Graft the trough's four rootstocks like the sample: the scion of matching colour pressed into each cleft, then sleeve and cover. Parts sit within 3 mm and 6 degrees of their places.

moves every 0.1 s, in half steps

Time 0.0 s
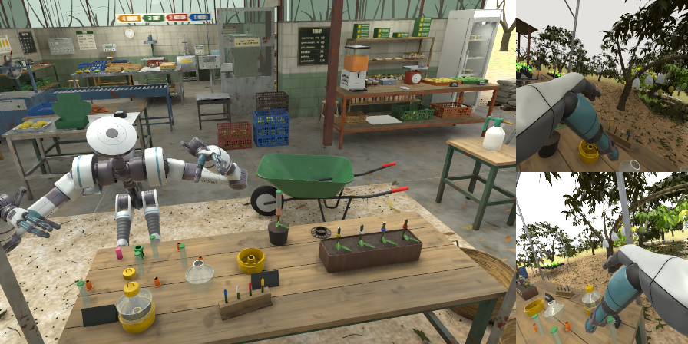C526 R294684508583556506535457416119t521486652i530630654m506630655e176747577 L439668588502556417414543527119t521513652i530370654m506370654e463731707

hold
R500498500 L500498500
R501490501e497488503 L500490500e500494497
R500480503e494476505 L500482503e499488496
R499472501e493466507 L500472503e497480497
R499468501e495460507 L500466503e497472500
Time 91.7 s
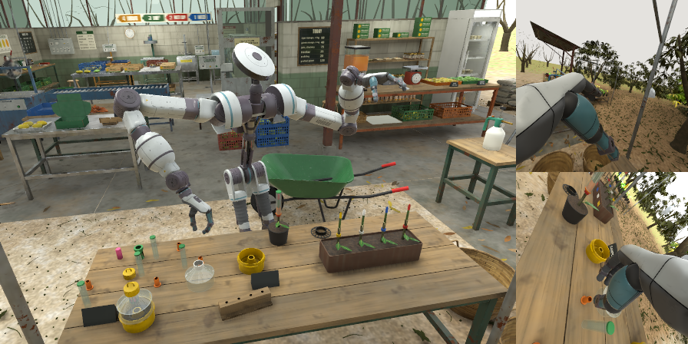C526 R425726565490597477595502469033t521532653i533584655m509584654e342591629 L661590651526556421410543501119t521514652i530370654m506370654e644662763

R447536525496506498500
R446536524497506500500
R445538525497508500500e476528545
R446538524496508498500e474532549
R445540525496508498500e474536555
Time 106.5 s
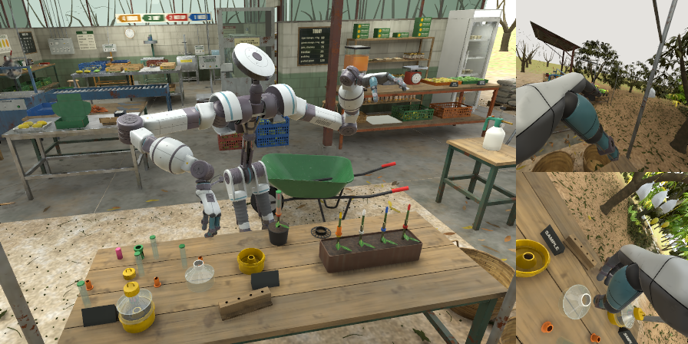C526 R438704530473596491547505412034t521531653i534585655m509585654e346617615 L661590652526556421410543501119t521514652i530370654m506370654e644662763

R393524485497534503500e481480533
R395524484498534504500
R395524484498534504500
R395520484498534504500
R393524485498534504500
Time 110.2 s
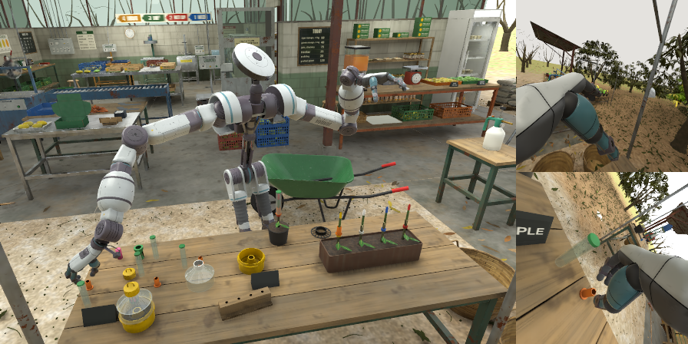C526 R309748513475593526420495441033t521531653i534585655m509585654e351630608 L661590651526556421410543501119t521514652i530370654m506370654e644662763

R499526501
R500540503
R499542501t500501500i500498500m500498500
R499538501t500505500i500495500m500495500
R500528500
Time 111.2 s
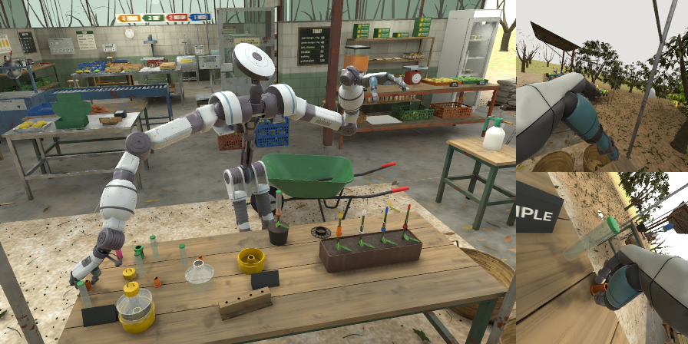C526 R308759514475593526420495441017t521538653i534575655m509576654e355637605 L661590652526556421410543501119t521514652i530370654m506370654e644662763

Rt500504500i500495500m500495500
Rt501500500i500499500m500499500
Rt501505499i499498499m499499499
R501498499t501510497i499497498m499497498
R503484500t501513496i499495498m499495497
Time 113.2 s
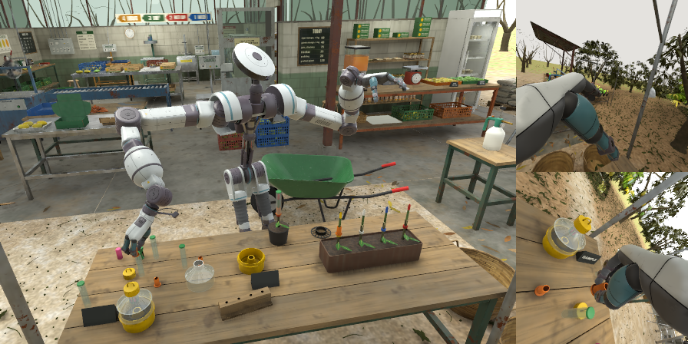C526 R367720521466593511457495410011t522541653i534573654m509573654e341612623 L661590651526556421410543501119t521514652i530370654m506370654e644662763

R605478516501472499500
R608478517500472500500
R608478514500474500500
R605478514501474499500
R607478515501474499500
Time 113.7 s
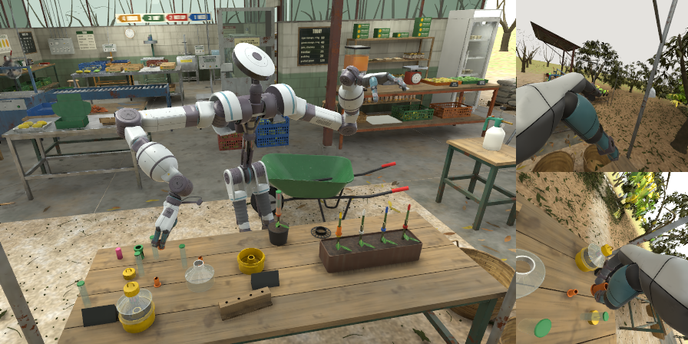C526 R395714525464593502482495402011t522541653i534573654m509573654e343613620 L661590651526556421410543501119t521514652i530370654m506370654e644662763

R605478516501474499500
R605476516500474500500
R605476516500474500500t500511497i498494498
R607478515501474499500
R605478514501474499500
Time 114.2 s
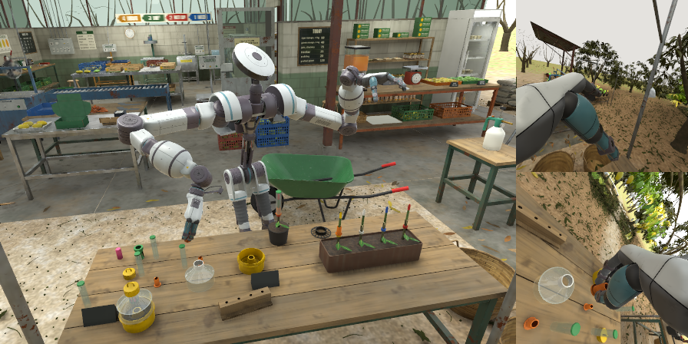C526 R423707529464593494506496400012t521541653i534573654m509573654e347619614 L661590652526556421410543501119t521514652i530370654m506370654e644662763

R607478515500472500500
R605478516500472500500
R605478516501474499500
R604478515501474499500
R605476514500474500500e543530454
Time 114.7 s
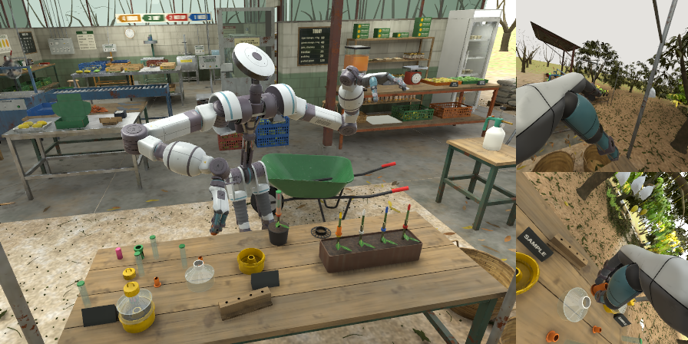C526 R449702532466593487527496404012t521541653i533573654m509573654e355628604 L661590652526556421410543501119t521514652i530370654m506370654e644662763

R604476515500474500500
R607476515499474499500
R605478516501474499500
R605478516501474499500
R604476515500474500500
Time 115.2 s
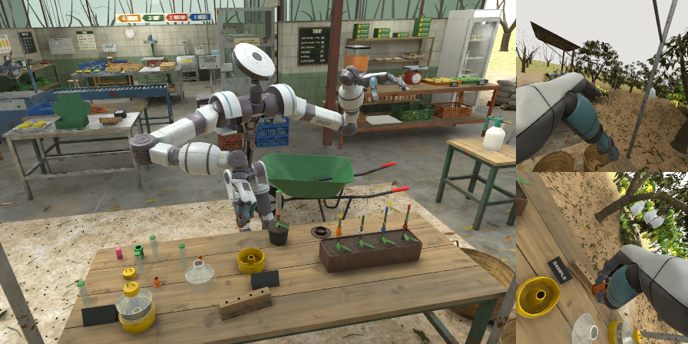C526 R480695536471593479552496414012t521541653i533573654m509573654e368636591 L661590652526556421410543501119t521514652i530370654m506370654e644662763

R604478515499472499500e562522456
R604478515499472499500e564518457
R604478515500474500500e569518458
R605476514501474499500e573518459
R605478514501474499500e573516462
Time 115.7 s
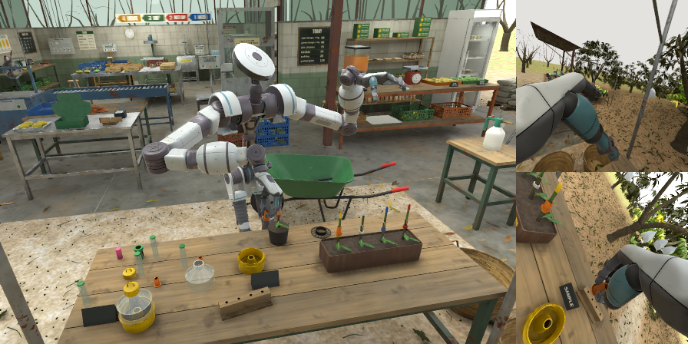C526 R508689540477593472571496429012t521541653i533573654m509573654e387642580 L661589652526556421410543501119t521514652i530370654m506370654e644662763

R604478515500474500500e575514464
R605476516499472499500e577510467
R605476516499472499500
R604478515501474499500
R604476512501474499500
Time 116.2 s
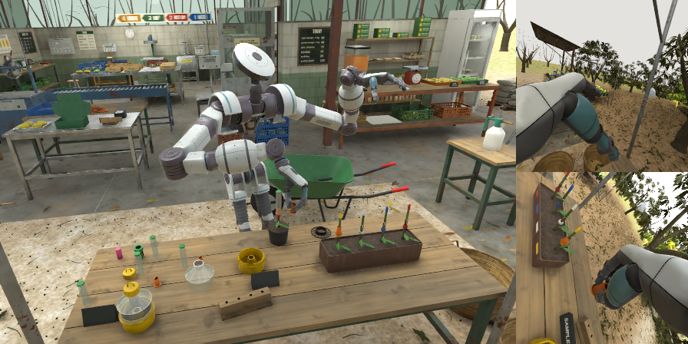C526 R533684543483593468585496447012t521541653i533573654m509573654e408645571 L661590651526556421410543501119t521514652i530370654m506370654e644662763

R604478515499472499500e581500477
R604478515499472499500e579496478
R598482515500470497500e573496483
R593488514501468499500
R594494513499472499500
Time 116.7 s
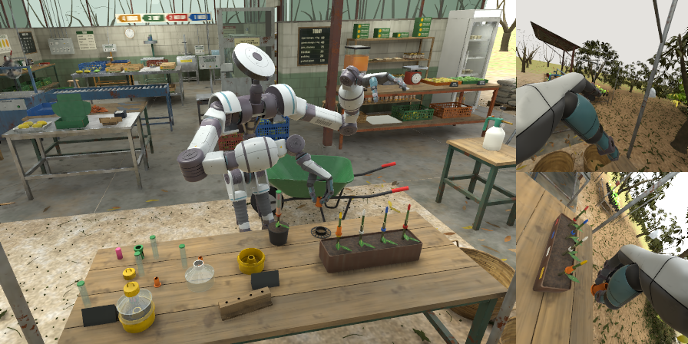C526 R563678547493593465596497473012t521541653i533573654m509573654e429644566 L661590651526556421410543501119t521514652i530370654m506370654e644662763

R603500513499478499500
R607510515501480499500
R607514515501478499500e587504498
R605520514499476499500e583502504
R603520513499474499500e583506507
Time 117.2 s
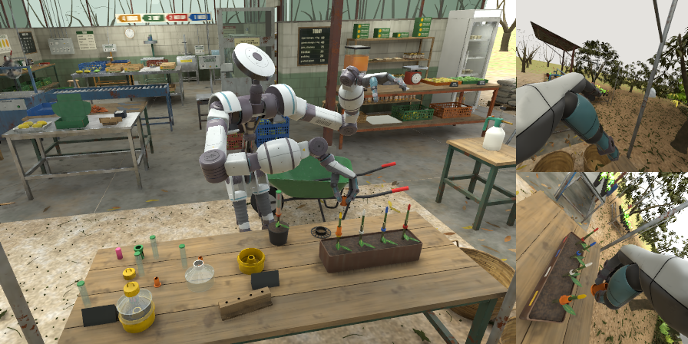C526 R588680550500593465600497491012t521541653i533573654m509573654e452646565 L661590651526556421410543501119t521514652i530370654m506370654e644662763

R597520513500474497500e582508511
R590522511500476497500e574508512
R570514507499482499500t499510497i499495498
R548512506499488499500
R521506503
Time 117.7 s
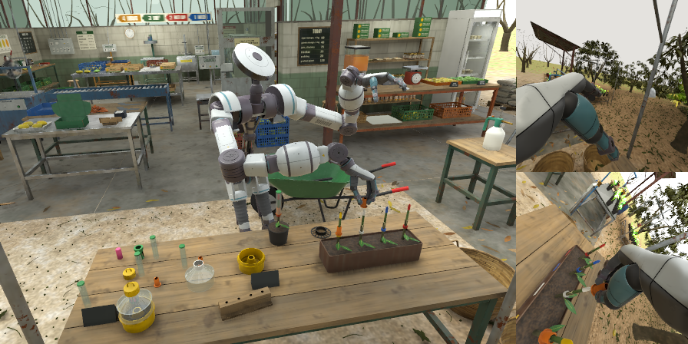C526 R612685553507593465599497512012t520541653i533573654m509573654e470647568 L662590651526556421410543501119t521514652i530370654m506370654e644662763

R506502500
hold
hold
R497504500504498499500
R497510500510498499500
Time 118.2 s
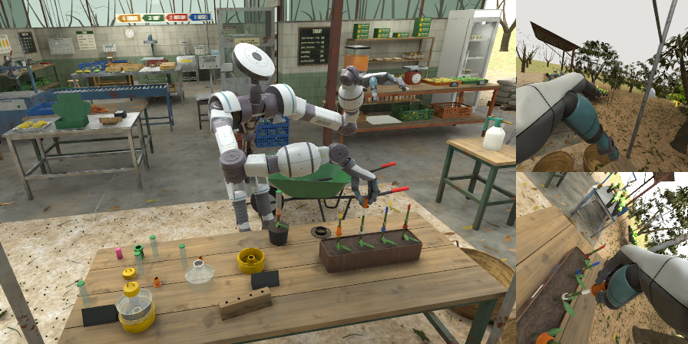C526 R613686553509594466599496513012t520541653i533573654m509573654e471647568 L661590652526556421410543501119t521514652i530370654m506370654e644662763

R497520500510500499500
R497530500508500501500
R497548500506500500500
R500564500t501511497
R501572501
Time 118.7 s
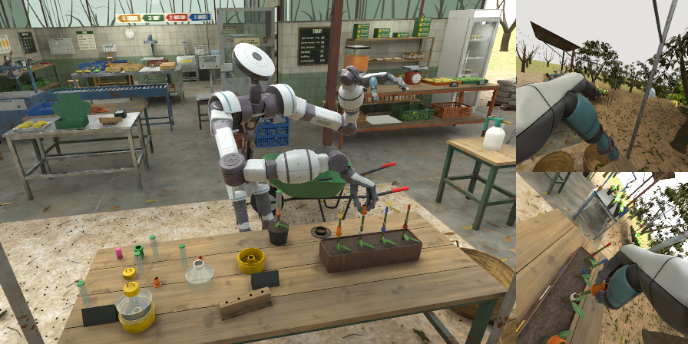C526 R612696554509596472599495513012t520541653i533573654m509573654e470653569 L661590651526556421410543501119t521514652i530370654m506370654e644662763

R501570501e497530508
R500556500
R499542499
R500528500
R500520500
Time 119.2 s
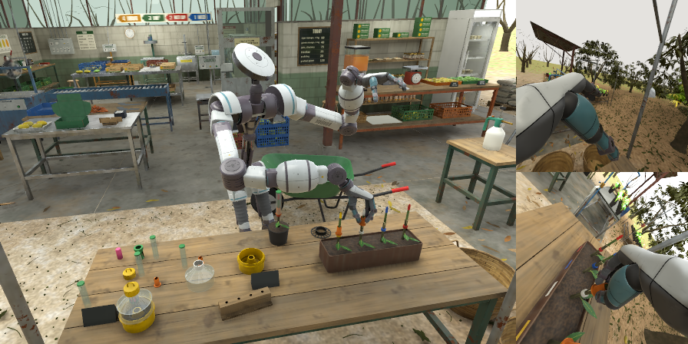C526 R613709553509596472599495513012t520541653i533573654m509573654e470659571 L661590651526556421410543501119t521514652i530370654m506370654e644662763

R501514501
hold
hold
hold
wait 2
R500498500
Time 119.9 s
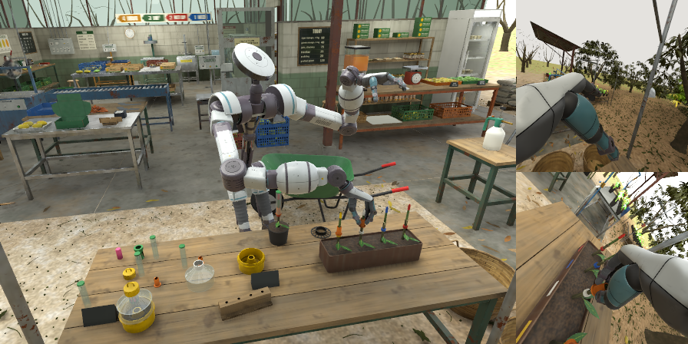C526 R613711554509596472599495513012t520541653i533573654m509573654e470660571 L661590651526556421410543501119t521514652i530370654m506370654e644662763

R499498501
hold
hold
hold
R500516500
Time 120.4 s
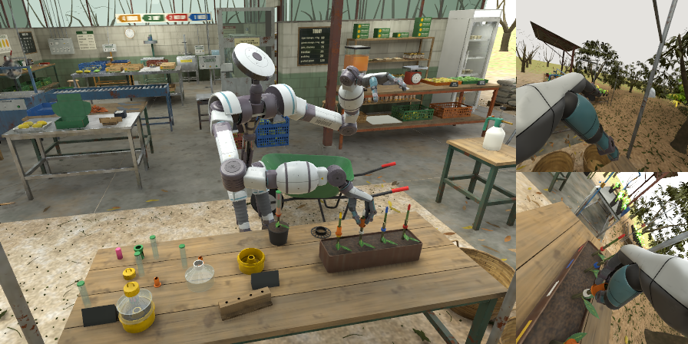C526 R613711554509595472599495513012t520541653i533573654m509573654e470660571 L661590651526556421410543501119t521514652i530370654m506370654e644662763

R501530499501500501500
R501536499
R501528499t502508498i500496499m500496498
R500518500t500503500i500499500m500498500
R499508501t500499500i500501500m500501500
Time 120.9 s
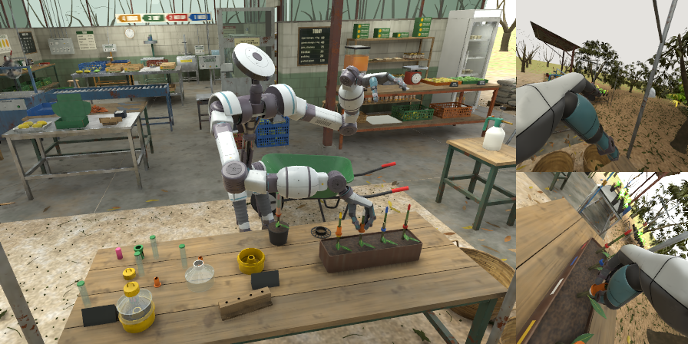C526 R613718554508596472599495513013t521540653i534573654m509573655e471663573 L661590651526556421410543501119t521514652i530370654m506370654e644662763

hold
Ri500501500m500501500
Rt500499500i500501500m500501500
Rt500497500i500503500m500503500
Rt500493500i499509500m500509500
Rt501492500i500510500m500512500
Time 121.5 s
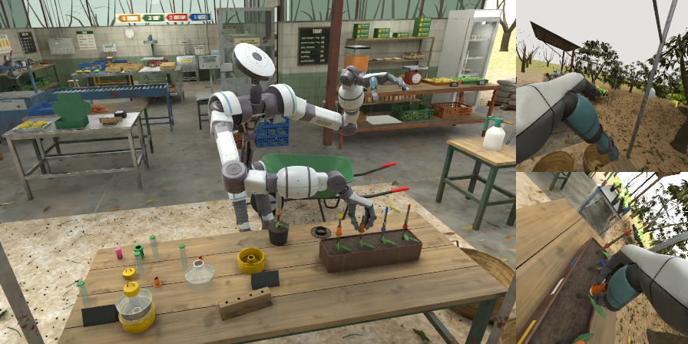C526 R613718554508596472599495513025t520535653i533579654m509580655e470663573 L661590651526556421410543501119t521514652i530370654m506370654e644662763

Rt501495500i500507500m500508500
Rm500503500
hold
R500490500
R500472500
R500444500e501468489
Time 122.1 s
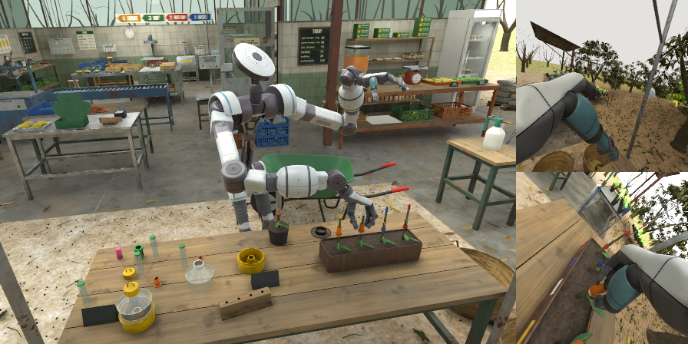C526 R613717554508596472599495513033t521531653i534584654m509585655e470662572 L661590651526556421410543501119t521514652i530370654m506370654e644662763

R499418499e500456484
R500398497e501448483
R499394501501500501500e502448485
R476402497501504501500e483454483
R444424491500510500500e449466481
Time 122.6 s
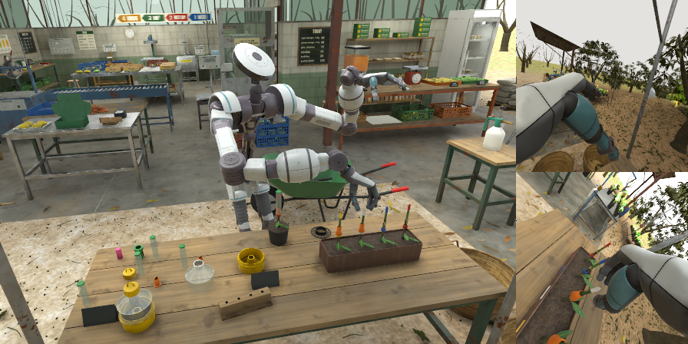C526 R611691554508596472599495512033t521531653i534584654m509585655e469650568 L661590652526556421410543501119t521514652i530370654m506370654e644662763

R412452485500514500500e422480481
R395466481500516500500e406486484
R389474480501518501500
R391480482500518503500
R392482483500516503500
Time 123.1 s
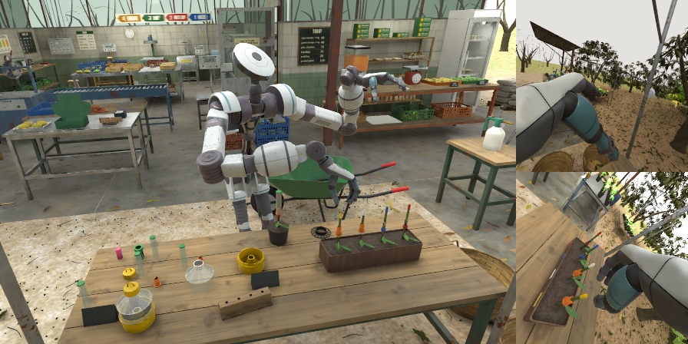C526 R585681549504596471600495497033t521531653i534584654m509585655e445646565 L661590651526556421410543501119t521514652i530370654m506370654e644662763

R392484483500516503500
R391492482501516501500e399486506
R389502480501516501500e399488512
R389512480500516503500e400492519
R391518482499520501500e404494524
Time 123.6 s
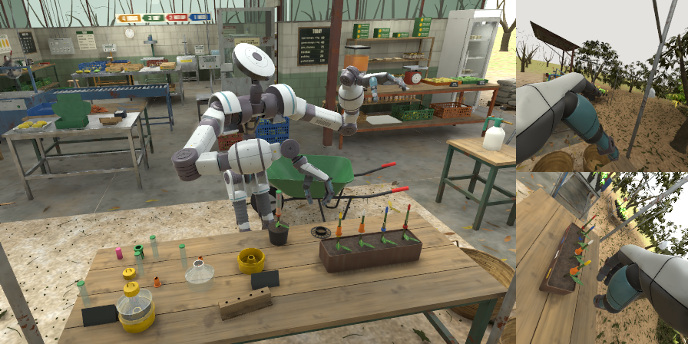C526 R559680545499595470599496484033t521531653i534584654m509585655e418644568 L661590651526556421410543501119t521514652i530370654m506370654e644662763

R393524482499520501500
R395528484501518501500
R395526481501518501500
R393528482500518503500
R392530483499518501500
